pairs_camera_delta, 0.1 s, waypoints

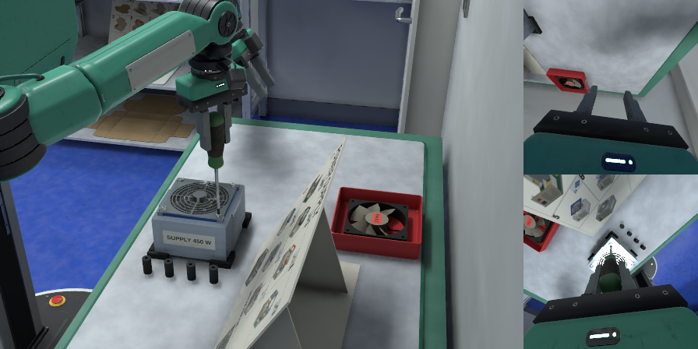R -79 -61 1134, 2 86 52, -77 34 -53, 29. L 8 -193 1473, 55 79 27, 30 -49 82, 50. Base. Camera 795, 0 -86 -52

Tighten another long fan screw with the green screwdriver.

R: position x=+0 y=+2 z=+0 rotation rx=+0.5 ry=+33.2 rz=+20.3 grip=-29 | L: position x=+0 y=+0 z=+1 rotation rx=-0.2 ry=+0.5 rz=+0.2 | base forward=+0 left=+0 turn_left=+0.0
